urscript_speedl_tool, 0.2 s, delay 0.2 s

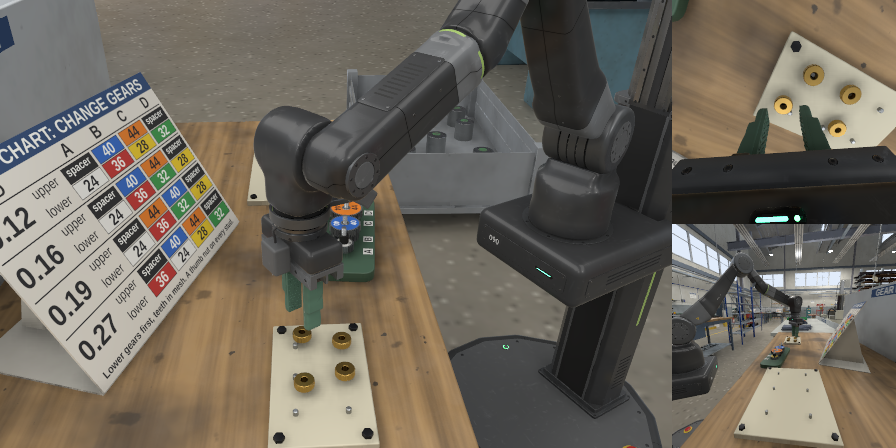R -40 467 583, 0 100 0, 58 0 -82, 34. Camera 529, 0 50 86, 100 0 0

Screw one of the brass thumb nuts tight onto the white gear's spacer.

speedl(in_tool([-0.002, -0.001, 0.029, 0.00, 0.00, 0.00]), a=5)
rq_move(177)
